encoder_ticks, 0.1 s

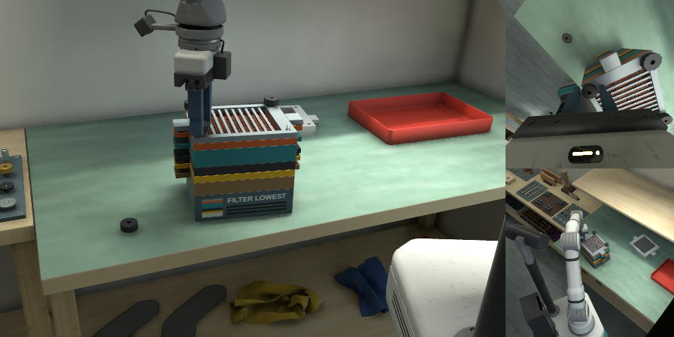R joints -67 26 93 1 61 167, 271 509 976, -1 0 -100, 98 -18 -1, 36. Torso joints 435. Camera -539 426 1302, 90 0 -45, 1 -100 3
1283,2346,3107,2056,2741,3948,36,435

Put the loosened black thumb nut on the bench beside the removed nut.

1283,2346,3107,2056,2741,3947,19,435
